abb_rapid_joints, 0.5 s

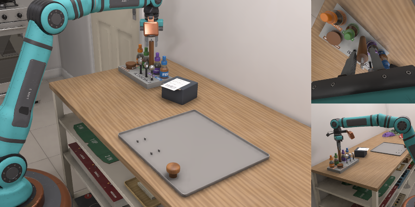R joints -28 22 72 0 85 138, 783 391 167, 0 0 -100, 94 -33 0, 33. Base. Camera 276 -1255 680, 27 86 -44, 95 -30 0
MoveAbsJ [-28.5,22.2,72.2,0.0,85.2,137.9], vmax, fine, tool0;
g_MoveTo 33.2;
Set_base [0.0,0.0,0.0];

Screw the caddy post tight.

MoveAbsJ [-28.5,22.5,72.0,0.0,85.5,70.3], vmax, fine, tool0;
Set_base [0.0,0.1,0.0];
